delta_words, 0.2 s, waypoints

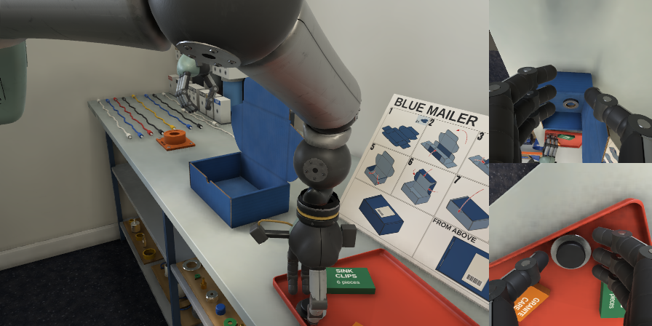R 103 438 493, -1 100 -1, 0 1 100, 47, tips 0 -33 145, 23 31 147, 0 32 146, -23 31 147. L -127 284 1102, 15 94 -30, 89 0 46, 29, tips 0 24 145, 23 -23 146, 0 -23 147, -23 -23 146. Base. Camera 1265, 0 39 92, 100 0 0

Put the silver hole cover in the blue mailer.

R left 2 down 6 near 1 tipaway 0 close 1t500500500i500501500m500500500r500499500 L left 1 up 1 tipaway 0 open 1t500500500i500500500m500500500r500500500
